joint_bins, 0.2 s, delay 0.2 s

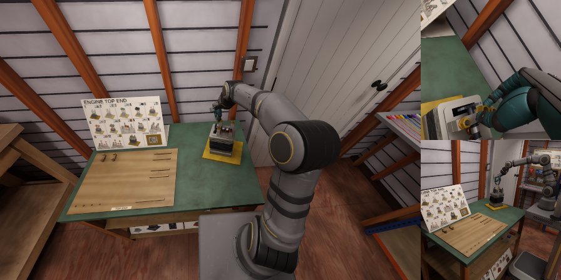R joints 17 19 28 92 -5 40 -7, 553 85 270, -9 -2 -100, 95 30 -9, 2, tips 13 29 104, 13 50 105, 6 38 53. Torso joints 578. Base. Camera 18 154 746, 65 -4 -76, -6 -100 0

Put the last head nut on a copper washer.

151 123 141 143 148 123 99 0 128 128 128 128 128 128 128 128 128 128 128 128 128
